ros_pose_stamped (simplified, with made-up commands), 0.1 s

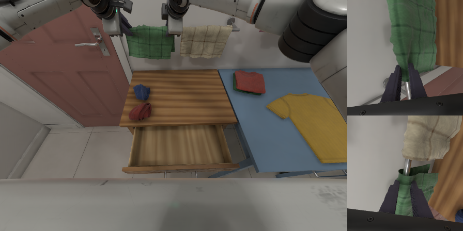R 768 24 1104, 75 20 -64, -65 -2 -76, 25. L 764 205 1105, 77 -7 -64, -64 -2 -77, 16. Base. Head 0 56. Camera 141 0 1328, 56 0 -83, 0 -100 0
right_pose: {position: {x: 0.7680, y: 0.0244, z: 1.1040}, orientation: {x: -0.675, y: 0.602, z: -0.235, w: 0.356}}
right_gripper: {position: 0.0248}
left_pose: {position: {x: 0.7641, y: 0.2049, z: 1.1053}, orientation: {x: -0.635, y: 0.645, z: -0.324, w: 0.275}}
left_gripper: {position: 0.0163}
base: {forward: 0.0000, left: 0.0000, turn_left: 0.000}
head: {pan: 0.000, tilt: 0.978}

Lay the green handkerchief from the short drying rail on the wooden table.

right_pose: {position: {x: 0.7681, y: 0.0245, z: 1.1038}, orientation: {x: -0.674, y: 0.603, z: -0.235, w: 0.357}}
right_gripper: {position: 0.0218}
left_pose: {position: {x: 0.7643, y: 0.2051, z: 1.1050}, orientation: {x: -0.634, y: 0.645, z: -0.324, w: 0.276}}
left_gripper: {position: 0.0134}
base: {forward: 0.0002, left: 0.0000, turn_left: 0.000}
head: {pan: -0.001, tilt: 0.975}
